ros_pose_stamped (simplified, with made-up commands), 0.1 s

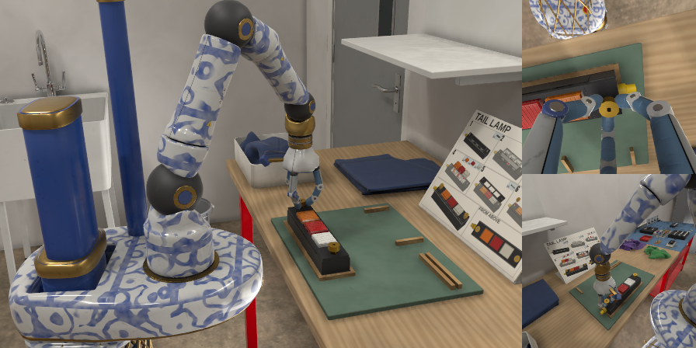R 331 278 81, 1 0 -100, 48 88 0, 18, tips 0 -17 145, 15 9 145, -15 7 145. Base. Camera 244 -1056 676, -1 93 -36, 100 0 -3
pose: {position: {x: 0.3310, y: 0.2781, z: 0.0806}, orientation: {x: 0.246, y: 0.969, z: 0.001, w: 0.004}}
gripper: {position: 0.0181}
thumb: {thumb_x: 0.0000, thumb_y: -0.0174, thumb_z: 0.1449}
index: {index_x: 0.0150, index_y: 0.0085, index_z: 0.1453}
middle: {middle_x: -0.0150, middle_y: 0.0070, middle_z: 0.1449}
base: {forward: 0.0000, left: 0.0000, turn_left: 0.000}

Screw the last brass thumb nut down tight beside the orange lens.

pose: {position: {x: 0.3296, y: 0.2798, z: 0.0793}, orientation: {x: 0.469, y: 0.883, z: 0.000, w: 0.004}}
gripper: {position: 0.0030}
thumb: {thumb_x: 0.0000, thumb_y: 0.0019, thumb_z: 0.1341}
index: {index_x: -0.0104, index_y: -0.0063, index_z: 0.1275}
middle: {middle_x: 0.0101, middle_y: -0.0049, middle_z: 0.1278}
base: {forward: 0.0001, left: 0.0001, turn_left: 0.000}
